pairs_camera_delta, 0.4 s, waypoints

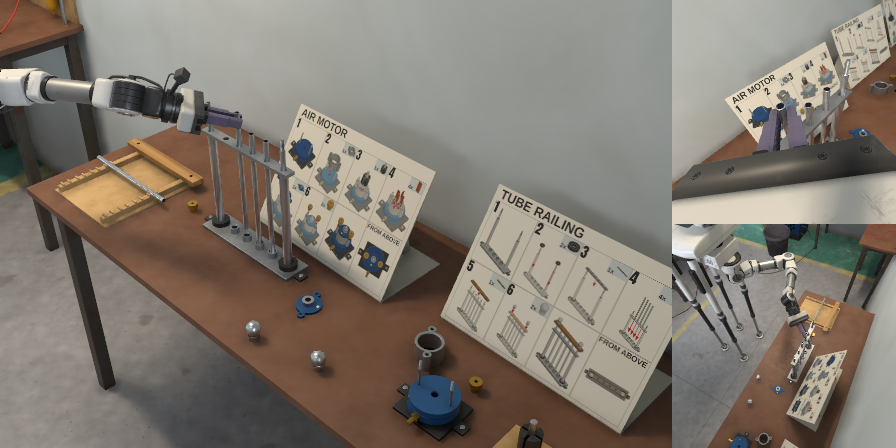R -212 -219 1683, 94 17 31, 16 57 -81, 11. Base. Camera 1117, 0 -81 -58

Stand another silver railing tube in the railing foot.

position x=+0 y=+26 z=+19 rotation rx=+0.0 ry=-0.6 rz=-0.3 grip=-11 | base forward=+0 left=+0 turn_left=+0.0
